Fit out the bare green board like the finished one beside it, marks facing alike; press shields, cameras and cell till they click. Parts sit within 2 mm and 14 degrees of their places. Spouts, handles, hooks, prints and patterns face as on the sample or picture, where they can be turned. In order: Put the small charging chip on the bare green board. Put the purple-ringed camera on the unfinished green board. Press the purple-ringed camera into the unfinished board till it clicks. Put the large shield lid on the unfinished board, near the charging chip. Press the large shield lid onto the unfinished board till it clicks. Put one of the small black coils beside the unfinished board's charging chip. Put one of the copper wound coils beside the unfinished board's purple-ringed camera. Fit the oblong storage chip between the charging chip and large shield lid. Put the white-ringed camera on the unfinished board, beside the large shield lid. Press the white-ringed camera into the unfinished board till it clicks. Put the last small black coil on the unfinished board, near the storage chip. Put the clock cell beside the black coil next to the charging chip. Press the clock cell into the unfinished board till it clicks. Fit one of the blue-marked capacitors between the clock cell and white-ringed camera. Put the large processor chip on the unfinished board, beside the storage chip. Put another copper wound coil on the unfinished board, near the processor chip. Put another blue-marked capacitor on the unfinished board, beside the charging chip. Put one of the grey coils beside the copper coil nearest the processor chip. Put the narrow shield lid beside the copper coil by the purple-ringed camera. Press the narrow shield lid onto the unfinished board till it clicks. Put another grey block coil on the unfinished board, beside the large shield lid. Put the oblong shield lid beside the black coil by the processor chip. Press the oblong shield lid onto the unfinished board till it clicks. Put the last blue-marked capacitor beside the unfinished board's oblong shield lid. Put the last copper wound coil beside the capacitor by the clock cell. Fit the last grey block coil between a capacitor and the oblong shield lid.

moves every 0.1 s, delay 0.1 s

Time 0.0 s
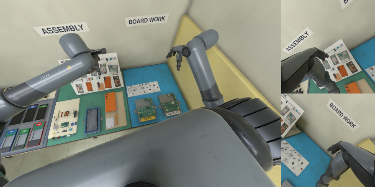C561 R553605364500600499466501594096t517487622i529606624m506607625r482607621e593606271 L438601349500600500535500406096t517513622i529394623m506393625r482393621e388565256

hold
Rm500498500
Rm500481499r501490501
Rm500456486r504458495
Ri500499500m500444464r505436468
Rm500456457r504447448
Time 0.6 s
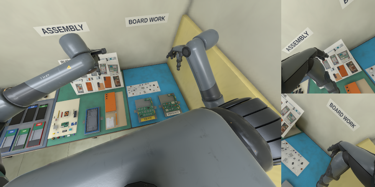C561 R553605364500600499466501594087t517487622i529606624m506575618r484580621e593606271 L438601349500600500535500406096t517513622i529394623m506393625r482393621e388565256

Rm500480467r501474453
Rr500496474
Rm500498493r500500492
Rm500499496r500500497
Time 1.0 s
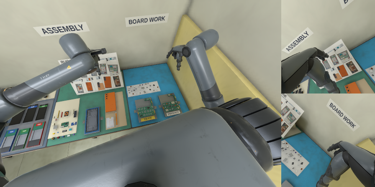C561 R553605364500600499466501594071t517487622i529605624m506544579r487540569e593606271 L438601349500600500535500406096t517513622i529394623m506393625r482393621e388565256

Rm500500497 B496500504
B487500513
B475499526
R500497495 L500497495 B463499539
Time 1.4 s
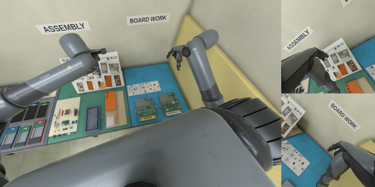C561 R553606363500600499466501594071t517487622i529605624m506544575r487540567e593605270 L438602348500600499535499406096t517513622i529394623m506393625r482393621e388565257

R499496494 L499497493 B452498549
B444497556
L500498496 B440496562
R501500499 B438496561
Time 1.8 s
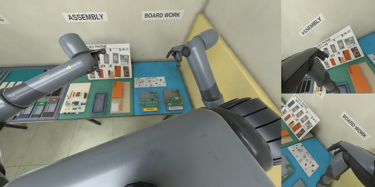C561 R553605364500600499466501594071t517487622i529605624m506544575r487540567e594606273 L437601349500600499535500406096t517513622i529394623m506393625r482393621e388565262

B439497559
B441497556
L502500501 B447497553
B455498546
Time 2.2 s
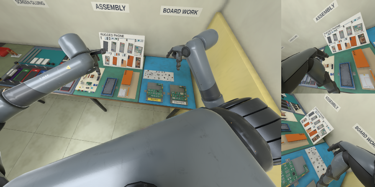C561 R553605364500600499466501594071t517487622i529605624m506544575r487540567e593606273 L437601349500600500535500406096t517513622i529394623m506393625r482393621e387565262

B466498533
L500502504 B477499521
R501503505 L501503506 B490499509
R502503504 L502502506 B501499507
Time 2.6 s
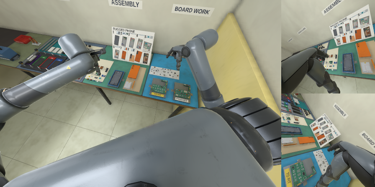C561 R553605364500600500466500594071t517487622i529605624m506544575r487540567e593606274 L437601349500600500535500406096t517513622i529394623m506393625r482393621e387565258

B510500520
R498501503 L498502502 B517500540
B523501557
R494499501 L494501500 B527501567
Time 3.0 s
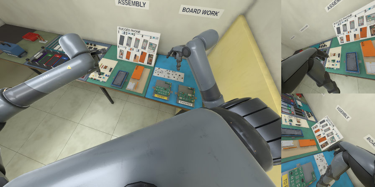C561 R553606364499600499466500594071t517487622i529605624m506544575r487540567e593606268 L437601349499600500535500406096t517513622i529394623m506393625r482393621e387565258

B529502570
B529502569
B527502564
B523501552
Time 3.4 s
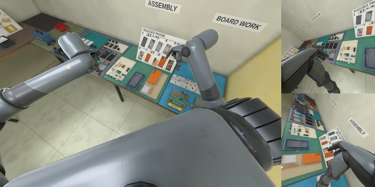C561 R553605364500600499466501594071t517487622i529605624m506544575r487540567e595606268 L437601349500600499535500406096t517513622i529394623m506393625r482393621e389565257

R501499498 B516501537
L501499498 B509500520
R503499497 B505500502
R505499497 L505498498 B508500482
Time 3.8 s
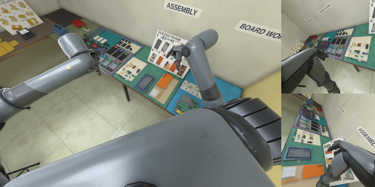C561 R553605364500600499466501594071t517487622i529605624m506544575r487540567e594605271 L437602349500600499535499406096t517513622i529394623m506393625r482393621e389565255

B517500464
R502501502 B526499449
L500503507 B531498440
R499503505 B534498435
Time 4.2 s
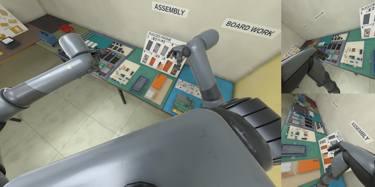C561 R554605364500600500466500594071t517487622i529605624m506544575r487540567e592606273 L438601349500600500535500406096t517513622i529394623m506393625r482393621e387565253

B535498437
B533498440
B528499448
B521499461
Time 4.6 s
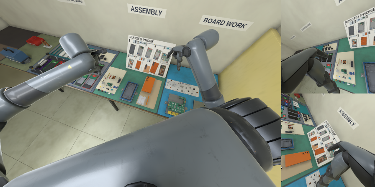C561 R554606363500600499466501594071t517487622i529605624m506544575r487540567e593606271 L438601349500600499535499406096t517513622i529394623m506393625r482393621e388565252

B513500476
L498499497
R498498497 L498499495
hold
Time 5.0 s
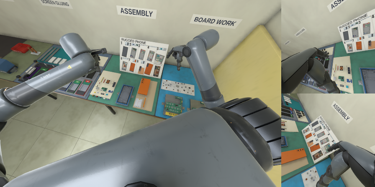C561 R554606363500600499466501594071t517487622i529605624m506544575r487540567e593605270 L438602349500600499535499406096t517513622i529394623m506393625r482393621e388565256

hold
L500500502
hold
hold
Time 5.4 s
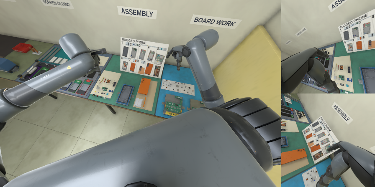C561 R553605364500600499466501594071t517487622i529605624m506544575r487540567e593606271 L437601349500600500535500406096t517513622i529394623m506393625r482393621e388565256

hold
hold
R500499499
R500501500 L500501500
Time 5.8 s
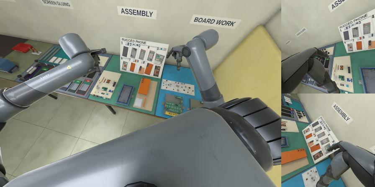C561 R553605364500600499466501594071t517487622i529605624m506544575r487540567e593606272 L437601349500600500535500406096t517513622i529394623m506393625r482393621e388565257

R500507501e500506500 L500507501e500506500
R500515500e500515500 L500515500e500515500
R500521500e500521500 L500521500e500521500
R500524500e500522499 L500524500e500523500
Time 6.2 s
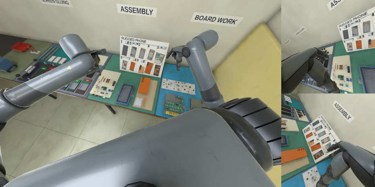C561 R553606364500600499466501594071t517487622i529605624m506544575r487540567e593604271 L437602349500600500535500406096t517513622i529394623m506393625r482393621e388564256

R500526500e500522497 L500526500e500523499
R500523500e500521499 L500523500e500522500
R500518500e500520502 L500517500e500520500
R500512500e500518504 L500511500e500516501
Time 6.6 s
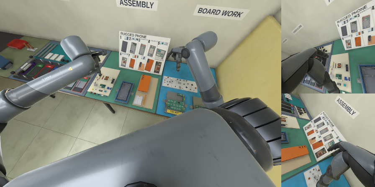C561 R553607364500600499466501594071t517487622i529605624m506544575r487540567e593605270 L437603349500600500535500406096t517513622i529394623m506393625r482393621e388564256

hold
hold
R500499499
hold
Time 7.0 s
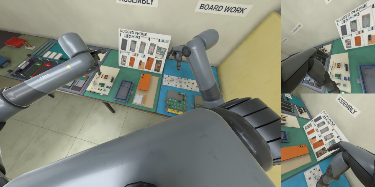C561 R553605364500600499466501594071t517487622i529605624m506544575r487540567e593606271 L437601349500600500535500406096t517513622i529394623m506393625r482393621e388565256

hold
R500503501500499500500t500504501i499491501
R501506502501497500500t500509502i499486502
R501510503501494500500t500511502i499484498
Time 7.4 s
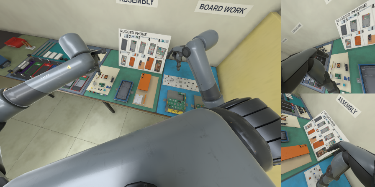C561 R553606364500600500465500594066t517489622i528600624m506544575r487540567e593606271 L437601349500600500535500406096t517513622i529394623m506393625r482393621e388565256

R501514503500493500500t500512500i499487492
R502518504500491500500t500511496i499488487
R502520505500490500500t500510492i499489487
R502520505500490500500t500512485i499490491
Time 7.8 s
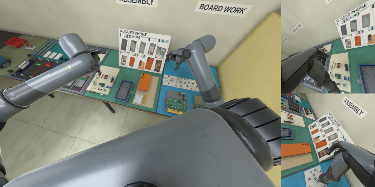C561 R554613366500600500453500588042t517504622i527581615m506544575r487540567e594606269 L437601349500600500535500406096t517513622i529394623m506393625r482393621e388565256

R502519505501490500500t500511487i499490496
R502519505501490500500t500510491i499491499
R501520505500490500500t500510497i499490500
R501520505500490500500t500511499i500495500
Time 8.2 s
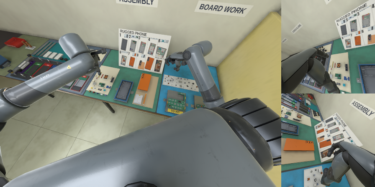C561 R555622368500600500440500580023t517517608i526569609m506544575r487540567e594605269 L437601349500600500535500406096t517513622i529394623m506393625r482393621e388565256

R501520505500490500500t500511500i500495500
R501520506500490500500t500505500i500499500
R502519505500490500500t500496499i500497499m500500498r500500499
R502519505500490500500t500496500i500499500m500500499r500500499
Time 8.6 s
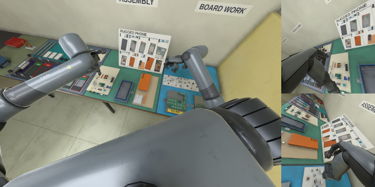C561 R555631370500600500428500570009t517528608i525563609m506544575r487540567e595604270 L437601349500600500535500406096t517513622i529394623m506393625r482393621e388565256

R502520505500490500500t500501500r500500499
R501520505501490501500t500503500m500500501r500500501
R501519505501490501500t500505500r500500501
R502520505500490500500t500501499i500499499
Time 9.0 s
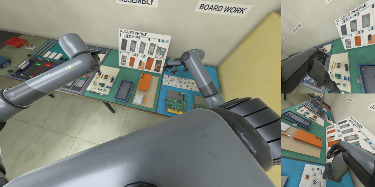C561 R556639373499600500418499558010t517527608i525563609m506544575r487540567e595604273 L437601349500600500535500406096t517513622i529394623m506393625r482393621e388565256

R501520505500490499500t501503499i500496499m500500498r500500498
R501519505500490500500t500499500i500499500m500499500r500500499
R501519505500490500500t500502500i500498500m500500499r500500499
R501518505500490500500i500503501m500500501r500500501
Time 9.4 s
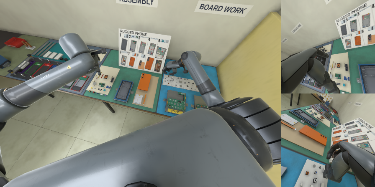C561 R557648375500600500410500545007t518529607i525560608m506544574r487540566e594603278 L437601349500600500535500406096t517513622i529394623m506393625r482393621e388565256

R501516504500492500500t500501500
R501512503500494500500
R500507501500496500500
R500503500
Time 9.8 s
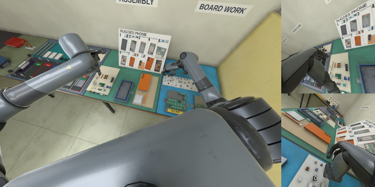C561 R557654377500600500406500534007t517530607i525563609m506544575r487540567e592602283 L437601349500600500535500406096t517513622i529394623m506393625r482393621e388565256

hold
R500500500
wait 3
R499500501501499500500
R498503502
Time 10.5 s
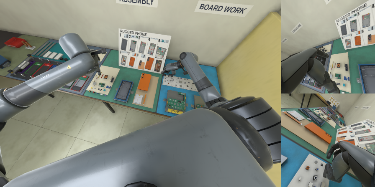C561 R557655377500600500406500533007t517530607i525563609m506544575r487540567e592602283 L437601349500600500535500406096t517513622i529394623m506393625r482393621e388565256

R497507502
R497513501
R498517501
R500512500
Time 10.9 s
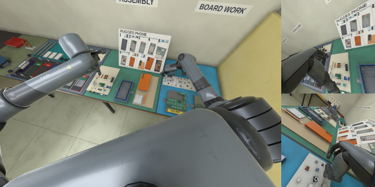C561 R556659378500600500405500533007t517530607i525563609m506544575r487540567e590602284 L437601349500600500535500406096t517513622i529394623m506393625r482393621e388565256

R500504500
hold
hold
hold
hold
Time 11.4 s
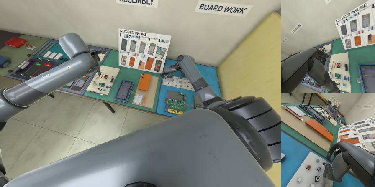C561 R556661378500600500405500533007t517530607i525563609m506544575r487540567e589603285 L437601349500600500535500406096t517513622i529394623m506393625r482393621e388565256

R500501500
R500503500499500499500
R500505501
R500506501
R500506500
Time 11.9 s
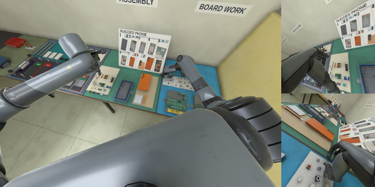C561 R556662378501600500405501533007t517530607i525563609m506544575r487540567e589603285 L437601349500600500535500406096t517513622i529394623m506393625r482393621e388565256

R500505500
R500505500
R500505500
R500504500
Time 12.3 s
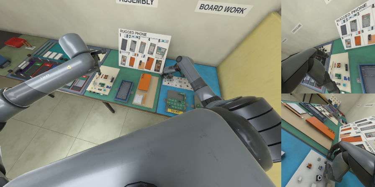C561 R556665378501600500405501533007t517530607i525563609m506544575r487540567e588603286 L437601349500600500535500406096t517513622i529394623m506393625r482393621e388565256

R500502500
R500501499
R500502499
hold
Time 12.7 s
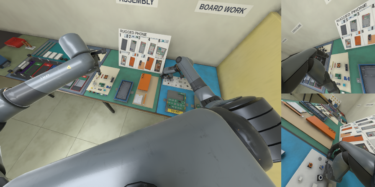C561 R556666378501600500405501533007t517530607i525563609m506544575r487540567e588603286 L437601349500600500535500406096t517513622i529394623m506393625r482393621e388565256

R500500500
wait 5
Rt500501500i500499500
R500501500t500505500i500495500
hold
Ri500495500
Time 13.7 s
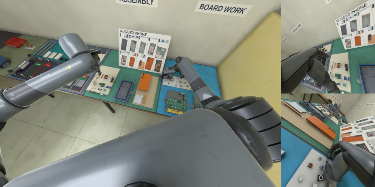C561 R556666378501600500405501533005t518531607i525562609m506544575r487540567e588603286 L437601349500600500535500406096t517513622i529394623m506393625r482393621e388565256

Rt500502500i500495500
Rt500502500i500495500
Ri500495500
Rt500503500i500495500
